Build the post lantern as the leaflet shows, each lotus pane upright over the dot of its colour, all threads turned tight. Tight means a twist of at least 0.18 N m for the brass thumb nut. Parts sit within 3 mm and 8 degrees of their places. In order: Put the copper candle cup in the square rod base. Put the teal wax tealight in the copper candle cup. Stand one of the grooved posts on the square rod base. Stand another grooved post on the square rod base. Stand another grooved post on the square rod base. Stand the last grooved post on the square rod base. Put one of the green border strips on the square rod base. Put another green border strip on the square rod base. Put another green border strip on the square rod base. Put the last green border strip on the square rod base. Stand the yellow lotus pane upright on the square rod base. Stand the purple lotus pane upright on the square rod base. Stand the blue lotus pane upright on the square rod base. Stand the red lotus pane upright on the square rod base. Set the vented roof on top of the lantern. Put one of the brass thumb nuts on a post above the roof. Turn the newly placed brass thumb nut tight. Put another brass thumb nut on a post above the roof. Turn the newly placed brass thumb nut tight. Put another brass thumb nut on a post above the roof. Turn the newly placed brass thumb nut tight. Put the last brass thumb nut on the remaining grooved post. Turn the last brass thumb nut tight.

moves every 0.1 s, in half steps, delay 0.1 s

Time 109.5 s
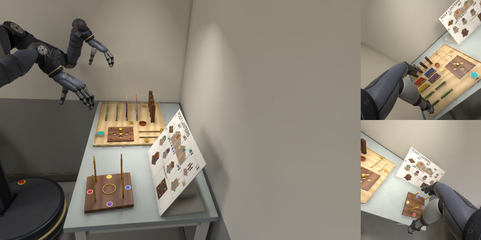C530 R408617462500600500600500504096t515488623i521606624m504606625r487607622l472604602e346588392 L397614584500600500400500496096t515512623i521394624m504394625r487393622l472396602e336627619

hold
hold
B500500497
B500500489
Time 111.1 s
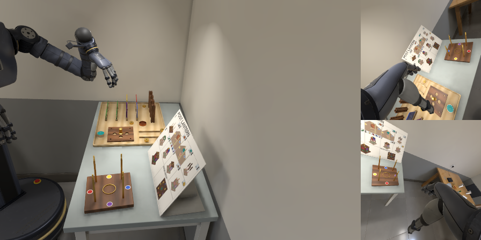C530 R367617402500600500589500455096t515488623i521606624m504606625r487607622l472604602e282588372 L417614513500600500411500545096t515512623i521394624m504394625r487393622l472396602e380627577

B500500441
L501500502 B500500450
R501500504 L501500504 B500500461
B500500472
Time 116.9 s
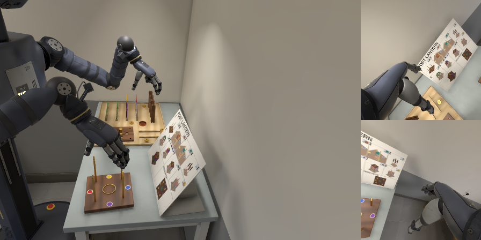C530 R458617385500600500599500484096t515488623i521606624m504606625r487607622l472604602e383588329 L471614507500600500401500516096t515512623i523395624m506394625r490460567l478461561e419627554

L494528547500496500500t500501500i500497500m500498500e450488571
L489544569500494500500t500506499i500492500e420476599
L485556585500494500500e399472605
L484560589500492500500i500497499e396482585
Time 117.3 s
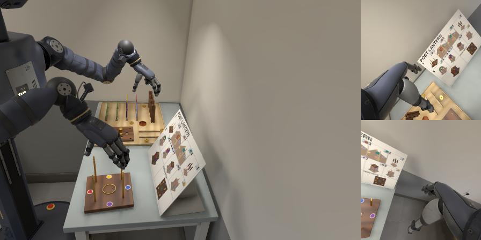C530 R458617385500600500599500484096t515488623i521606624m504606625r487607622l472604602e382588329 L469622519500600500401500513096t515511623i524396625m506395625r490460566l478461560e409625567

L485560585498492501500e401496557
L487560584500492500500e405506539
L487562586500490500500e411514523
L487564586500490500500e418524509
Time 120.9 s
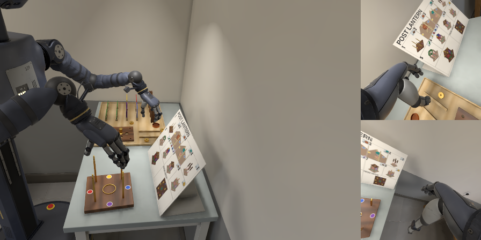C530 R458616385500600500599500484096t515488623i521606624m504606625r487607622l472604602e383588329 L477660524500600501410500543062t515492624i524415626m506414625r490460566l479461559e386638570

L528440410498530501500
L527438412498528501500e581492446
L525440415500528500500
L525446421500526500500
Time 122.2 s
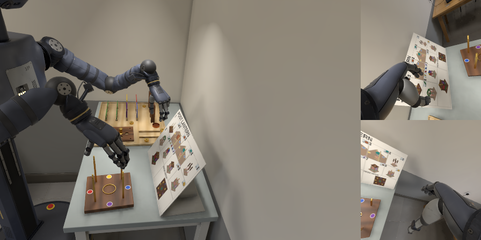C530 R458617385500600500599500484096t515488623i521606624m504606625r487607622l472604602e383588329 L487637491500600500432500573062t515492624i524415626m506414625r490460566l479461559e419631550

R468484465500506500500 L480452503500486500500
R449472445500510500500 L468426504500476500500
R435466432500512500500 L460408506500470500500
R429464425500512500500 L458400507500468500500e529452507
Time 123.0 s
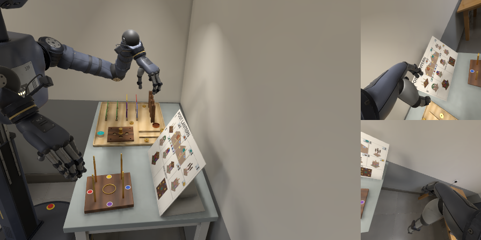C530 R437606362501600500596499471096t515488623i521606624m504606625r487607622l472604602e353583320 L475606493501600500412501547062t515492624i524415626m506414625r490460566l479461559e426614555

R432464429500512500500 L460404506500470500500e517392518
R442468435500512500500 L466416505500474500500e508400516
R453474446499510502500 L470430506501478502500e504416509
R466484463499506502500 L481448505501482502500e502436506
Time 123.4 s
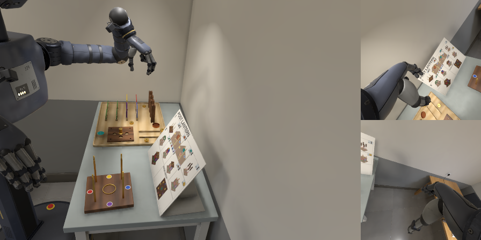C530 R423598347501600500592499462096t515488623i521606624m504606625r487607622l472604602e334581320 L466586494501600500403501526062t515492624i524415626m506414625r490460566l479461559e430591560

R479488474500504500500e478496504 L490466503500488500500e495452505
R491494488 L494484502e495472505
R497498497 L498494501
hold
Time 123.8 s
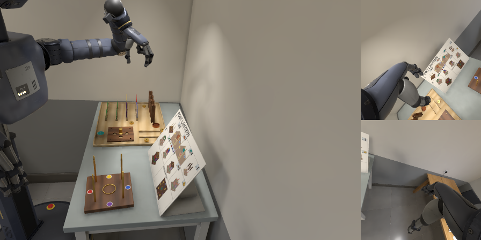C530 R417595341500600500591500459096t515488623i521606624m504606625r487607622l472604602e327581321 L463578495500600500401500516062t515492624i524415626m506414625r490460566l479461559e429580561

hold
R500500500 B501500501
B506500511
B515500528
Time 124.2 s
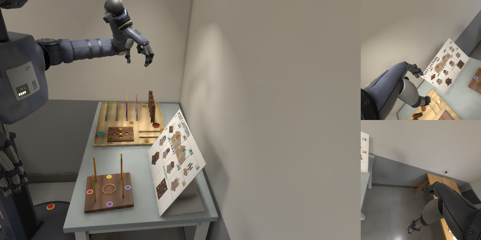C530 R418595341500600500591500459096t515488623i521606624m504606625r487607622l472604602e327581321 L463578495500600500401500516062t515492624i524415626m506414625r490460566l479461559e429580561

R507502502 L505502503 B524501543
B527501548
B523501541
B514500525
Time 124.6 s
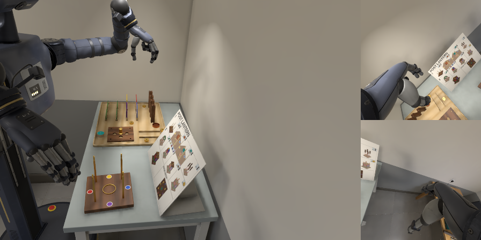C530 R443596351500600500596500471096t515488623i521606624m504606625r487607622l472604602e352581320 L468578510500600500400500504062t515492624i524415626m506414625r490460566l479461559e426580570

hold
R480494493
hold
hold
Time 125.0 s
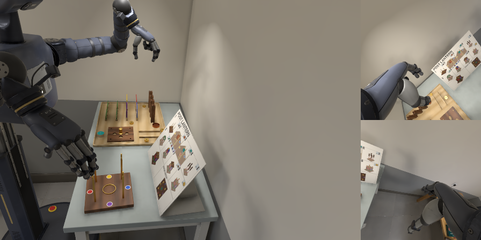C530 R446595353500600500596500473096t515488623i521606624m504606625r487607622l472604602e362581320 L467577513500600500400500501062t515492624i524415626m506414625r490460566l479461559e425580573

hold
hold
hold
hold
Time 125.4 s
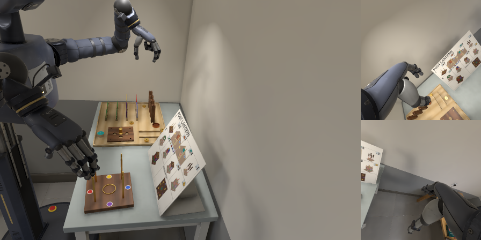C530 R447595354500600500596500473096t515488623i521606624m504606625r487607622l472604602e361581320 L469578514500600500400500501062t515492624i524415626m506414625r490460566l479461559e425580573

hold
hold
R502504501 L504506501
R502514501e500514500 L502516501e500514500
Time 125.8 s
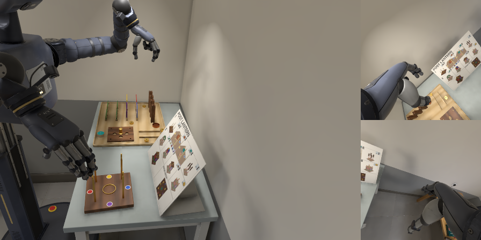C530 R447595353500600500596500473096t515488623i521606624m504606625r487607622l472604602e361581320 L468578513500600500400500501062t515492624i524415626m506414625r490460566l479461559e425580573

R500528500e502532499 L498528501e500530500
R498542501e500542500 L498540501e500542500
R500552500e494542500 L500550500e499548502
R500550500e494540500 L500552500e497546503
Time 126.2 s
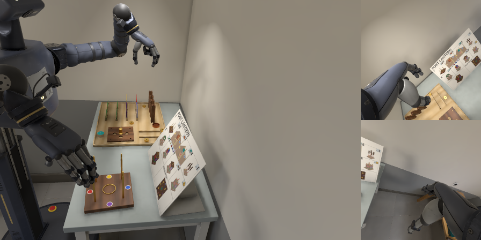C530 R447601353500600500596500473096t515488623i521606624m504606625r487607622l472604602e361586320 L468584513500600500400500501062t515492624i524415626m506414625r490460566l479461559e425586573

R500540500e498540501 L500542500e498540501
R500538500e500542500 L500538500e500540500
R500544500e500544500 L500544500e500544500
R500544500e500546500 L500544500e500546500
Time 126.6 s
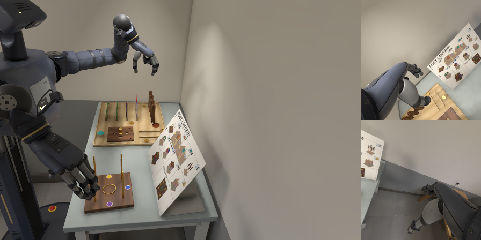C530 R447612353500600500596500473096t515488623i521606624m504606625r487607622l472604602e360595320 L468595513500600500400500501062t515492624i524415626m506414625r490460566l479461559e424595574

R500544500e500546500 L500544500e500546500
R500542500e502546499 L500542500e502544499
R500534500e506544500 L500534500e503538497
R500518500e506532500 L500518500e503524497
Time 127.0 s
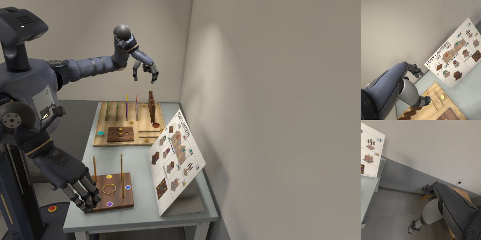C530 R447622353500600500596500473096t515488623i521606624m504606625r487607622l472604602e360605320 L468605513500600500400500501062t515492624i524415626m506414625r490460566l479461559e425605574

hold
L498500501
hold
R498502501
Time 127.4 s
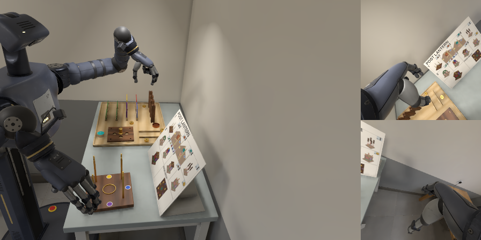C530 R447623353500600500596500473096t515488623i521606624m504606625r487607622l472604602e361609320 L468606513500600500400500501062t515492624i524415626m506414625r490460566l479461559e425608573

hold
L502500506500504500500
L502498516500510500500e482496517
L504500530500518500500e463494534
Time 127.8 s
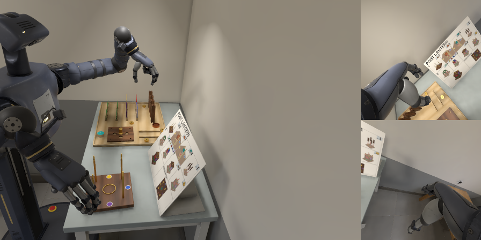C530 R447623353500600500596500473096t515488623i521606624m504606625r487607622l472604602e361609320 L468606514500600500400500503062t515492624i524415626m506414625r490460566l479461559e424608573

L506510546500528500500e443500550
L506522554500534500500e435510552
L506526554498536501500e437516545
L507526550498538501500
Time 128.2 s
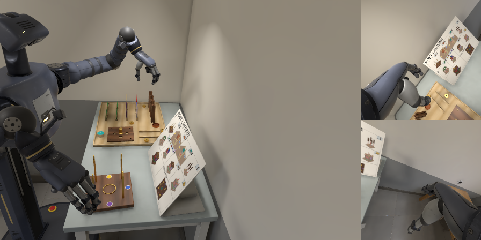C530 R447623353500600500596500473096t515488623i521606624m504606625r487607622l472604602e361609320 L469609524500600501403500525062t515492624i524415626m506414625r490460566l479461559e414609583

L508526547500536500500
L506526548500536500500
L506526548500536500500
L506526546499536498500
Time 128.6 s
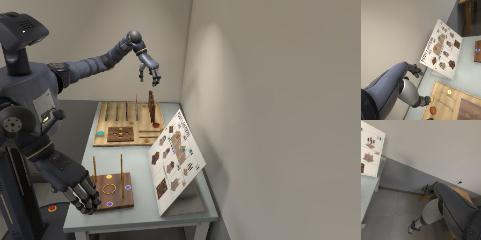C530 R447623353500600500596500473096t515488623i521606624m504606625r487607622l472604602e361609320 L471614534500600500414500550062t515492624i524415626m506414625r490460566l479461559e404613589

L505524544499536498500
L505524544500536500500
L505524542500538500500
L507524542500538500500
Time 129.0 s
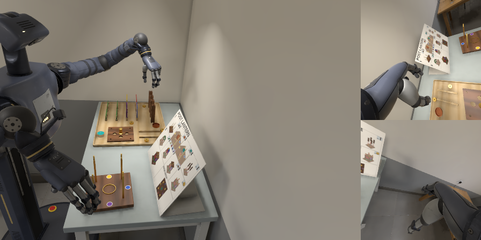C530 R447623353500600500596500473096t515488623i521606624m504606625r487607622l472604602e361609320 L472620544500600500431500572062t515492624i524415626m506414625r490460566l479461559e399615591

L507524542500536500500
L506526538500536500500
L503530536502536499500
L505530534502538499500
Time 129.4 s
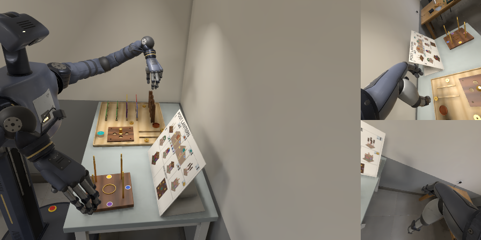C530 R447623353500600500596500473096t515488623i521606624m504606625r487607622l472604602e361609320 L473625553501600499453501588062t515492624i524415626m506414625r490460566l479461559e399617591

L504532532501538502500
L504536530501536502500
L503538528500536500500
L503538526502536499500
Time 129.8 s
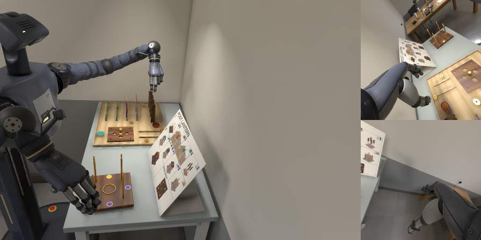C530 R447623353500600500596500473096t515488623i521606624m504606625r487607622l472604602e361609320 L474631559500600499476501597062t515492624i524415626m506414625r490460566l479461559e403620589

L504540522502536499500
L503540520500536500500
L503542518500536500500e522500488
L503544518502536499500e520492491
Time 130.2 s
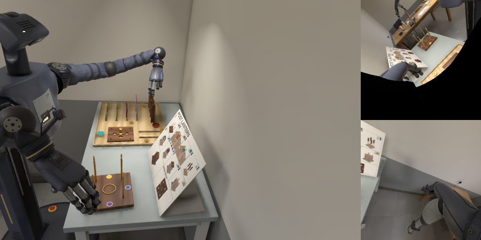C530 R447623353500600500596500473096t515488623i521606624m504606625r487607622l472604602e361609320 L475641564500600499507501600062t515492624i524415626m506414625r490460566l479461559e408622586

L502544516502538499500e522492488
L501544512500538500500e519496487
L503546510500536500500e520488489
L501546512502536499500e516486490
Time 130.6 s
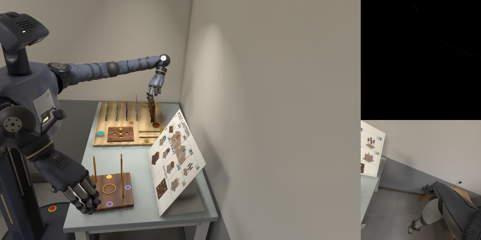C530 R447623353500600500596500473096t515488623i521606624m504606625r487607622l472604602e361609320 L475651568500600499534501594062t515492624i524415626m506414625r490460566l479461559e412621583

L501546512502536499500e522482488
L500550508500536500500e519486487
L502550508500536500500e523490484
L502550506500536500500e522498482
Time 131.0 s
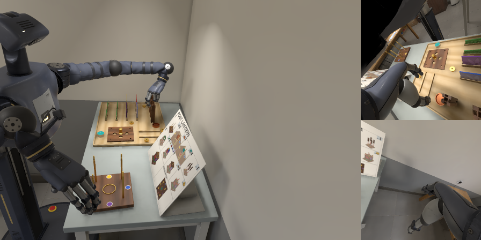C530 R447623353500600500596500473096t515488623i521606624m504606625r487607622l472604602e361609320 L475662570500600500558500581062t515492624i524415626m506414625r490460566l479461559e416618581

L502550506500536500500e520504480
L500554506500538500500e522508480
L499556504502538499500
L501556502502536499500
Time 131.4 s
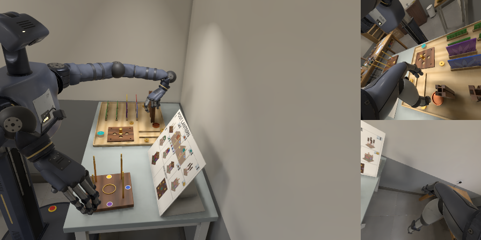C530 R447623353500600500596500473096t515488623i521606624m504606625r487607622l472604602e361609320 L476673571500600499579500562062t515492624i524415626m506414625r490460566l479461559e421618577

L501558502500536500500
L501560502500532500500
L501558502500528500500
L501554502500520500500
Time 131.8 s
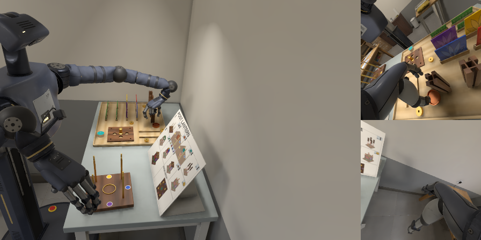C530 R447623353500600500596500473096t515488623i521606624m504606625r487607622l472604602e361609320 L476686572500600500592500540062t515492624i524415626m506414625r490460566l479461559e425623572

L500542500
L500528500
hold
L500502500
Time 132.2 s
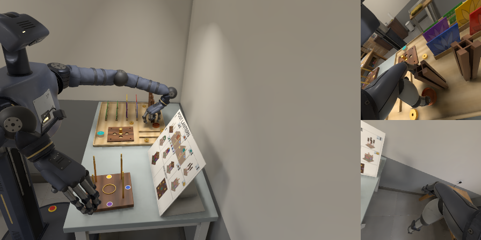C530 R447623353500600500596500473096t515488623i521606624m504606625r487607622l472604602e361609320 L476694572500600500594500534062t515492624i524415626m506414625r490460566l479461559e427627569

hold
hold
L515504502
L530510503
L533514500502502499500
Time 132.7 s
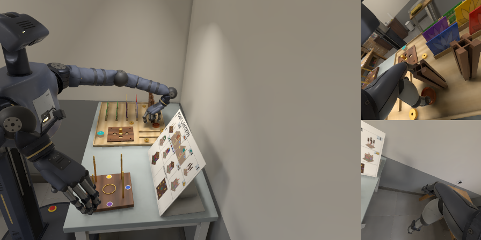C530 R447623353500600500596500473096t515488623i521606624m504606625r487607622l472604602e361609320 L477695572500600500594500534062t515492624i524415626m506414625r490460566l479461559e428628567

L527512499t500497500i500503500m500503500
L512508499t500496500i500502500m500502500e517516463
Lt500498500m500502500
Lt500497500i500501500m500502500
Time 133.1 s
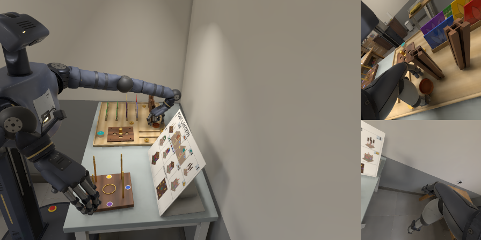C530 R447623353500600500596500473096t515488623i521606624m504606625r487607622l472604602e361609320 L482697572500600500594500534059t515490624i524416626m506416625r490460566l479461559e436630555

Lt499500500
Lt499500500m500501500
Lt500501500
L500500500
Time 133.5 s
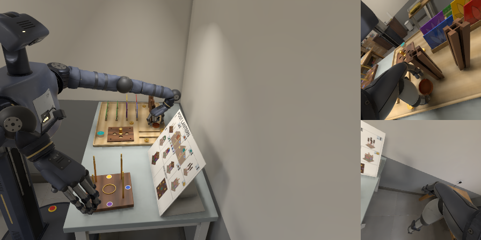C530 R447623353500600500596500473096t515488623i521606624m504606625r487607622l472604602e361609320 L482697572500600500594500534055t515488624i524418626m506418625r490460566l479461559e435631556

R499506502e502508499 L501508502
R501514502e502518499 L500516500e499516502
R502518499e502520499 L500518500e495516505
Le497506503
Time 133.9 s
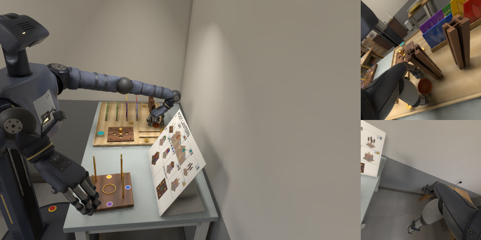C530 R447625353500600500596500473096t515488623i521606624m504606625r487607622l472604602e361610320 L482699572500600501594500534056t515489624i524418626m506418625r490460566l479461559e435633555

hold
hold
R498500501
hold
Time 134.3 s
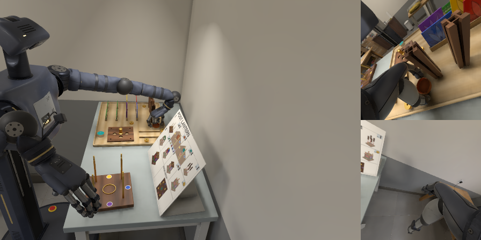C530 R447626353500600500596500473096t515488623i521606624m504606625r487607622l472604602e361612320 L482700572500600501594500534056t515489624i524418626m506418625r490460566l479461559e435633556

Lt500496500i500504500m500504500
Lt500488500i500512500m500512500
Li500512500m500512500
Lt500498500i500501500m500501500
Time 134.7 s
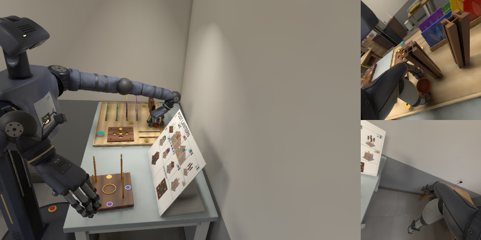C530 R447626353500600500596500473096t515488623i521606624m504606625r487607622l472604602e361612320 L482700572500600500594500534048t515485625i524422626m506422625r490460566l479461559e435634556

Lt501494499i499501499m500501499r500500499l500500499
Lt501489498i499503499m500503498r500500497l500500497
Lt501489498i499505499m500505498
Lt500489498i500507499m500506498r500500497
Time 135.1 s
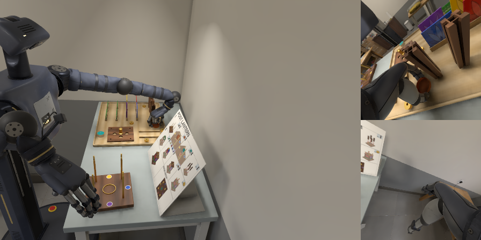C530 R447626353500600500596500473096t515488623i521606624m504606625r487607622l472604602e361612320 L482700572500600500594500534042t515481624i524425625m506425625r490460565l479461558e435634556

Lr500500497l501499498
Lm500506499l501499498
Lr500500497l501499498
L500496500r500500497l500500498
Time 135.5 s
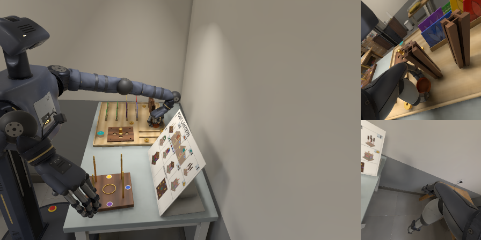C530 R447626353500600500596500473096t515488623i521606624m504606625r487607622l472604602e361612320 L482700572500600500594500534041t515481624i524425625m506425625r490460561l479460555e435634556

L499480498
L498462492t501489498r500499497l500500498
L491452467499498498500
L484450440500496500500e463480555
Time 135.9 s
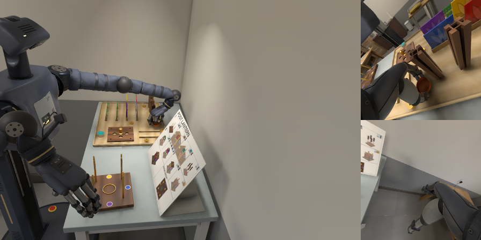C530 R447626353500600500596500473096t515488623i521606624m504606625r487607622l472604602e361612320 L482696572500600501594500534041t515481624i524426625m506426625r491460558l479460553e434632559

L477452419500496500500r499499499l500499499e469474547
L474456406500496500500e476472535
L472460400498494501500e487472522
L473462397498494501500r500498499l500499499e496478509
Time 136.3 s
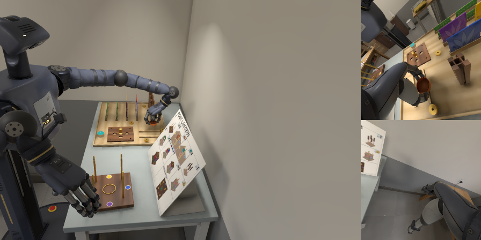C530 R447626353500600500596500473096t515488623i521606624m504606625r487607622l472604602e361612320 L479687558501600501593499535040t515481624i524426625m506426625r490459557l479459552e427627570

L472464398498494501500e499486504
L471466396499494502500e503492497
L473466395497494503500e512494489
L474468393496494501500e514496484
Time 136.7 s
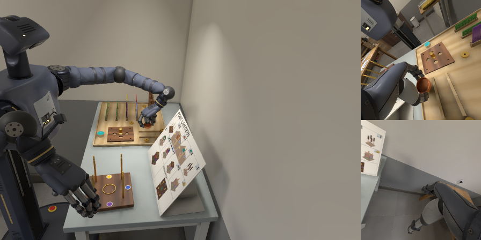C530 R447626353500600500596500473096t515488623i521606624m504606625r487607622l472604602e361612320 L472678534501600502592499540040t515481624i524426625m506426625r490457556l478458551e426623571

L473468395498494501500e519494478
L473468395498494501500e522496474
L473468397498494501500e528494466
L473470397e528490464
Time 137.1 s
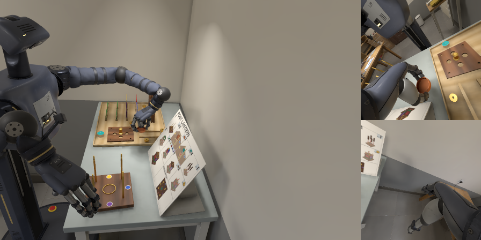C530 R447626353500600500596500473096t515488623i521606624m504606625r487607622l472604602e361611320 L467672514500600501590499543040t515481624i524426625m506426625r490457556l478458551e430622567

L473470397500496500500
L473468395500494500500
L473468395498494501500
L473470397498494501500e529490445
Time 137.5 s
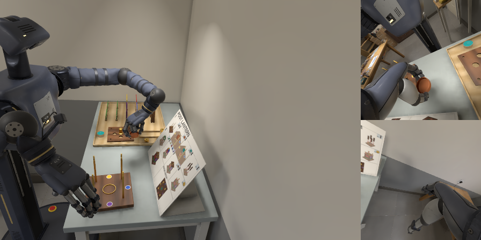C530 R447626353500600500596500473096t515488623i521606624m504606625r487607622l472604602e361612320 L460665488500600501588499547040t515481624i524426625m506426625r490457556l478458551e437620557

L472472398498494501500e530484439
L472472398498494501500e527482437
L472474398
L473474395499496498500
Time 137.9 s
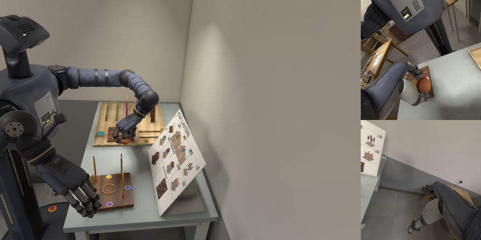C530 R447626353500600500596500473096t515488623i521606624m504606625r487607622l472604602e361611320 L454659466500600501586500551040t515481624i524426625m506426625r490457556l478458551e443617544

L473478395499494498500
L472484398498494501500e515488422
L476494407e510490425
L480504423498498501500e506496434
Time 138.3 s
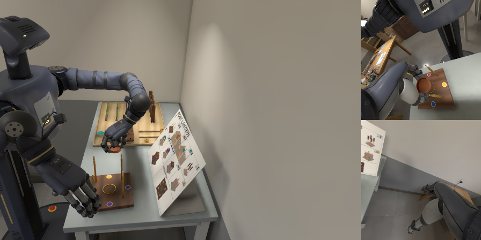C530 R447626353500600500596500473096t515488623i521606624m504606625r487607622l472604602e361612320 L448654443500600501584500554040t515481624i524426625m506426625r490457556l478458551e448615526

L487516450
L493520475499498498500
L498514492
Lt502489499i498507499
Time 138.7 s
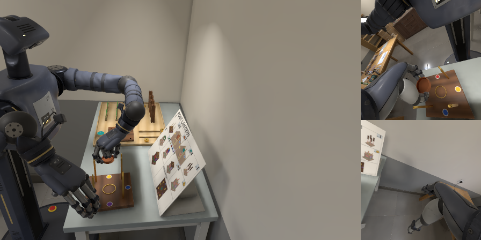C530 R447626353500600500596500473096t515488623i521606624m504606625r487607622l472604602e361611320 L445657430500600501584500555040t515481624i524426625m506426625r490457556l478458551e448615516

hold
hold
L500500500
hold
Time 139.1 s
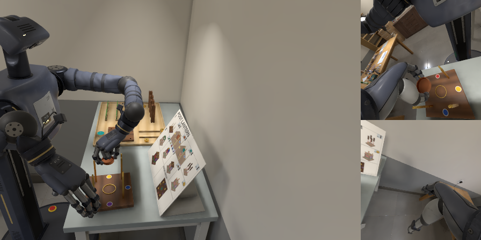C530 R447626353500600500596500473096t515488623i521606624m504606625r487607622l472604602e361611320 L445657430500600500584499555041t516481625i523426625m506426625r490457556l478458551e448615516

L498502501
L498518501
L498540501499500498500
L500562500
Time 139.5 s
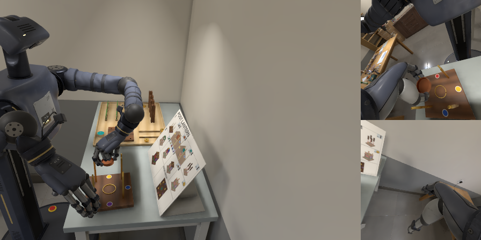C530 R447626353500600500596500473096t515488623i521606624m504606625r487607622l472604602e361611320 L445660430500600500584499555041t516481625i523426625m506426625r490457556l478458551e448616516

L501578502t500488498i500506499e497536505
L500588500
L500588500
L498582501
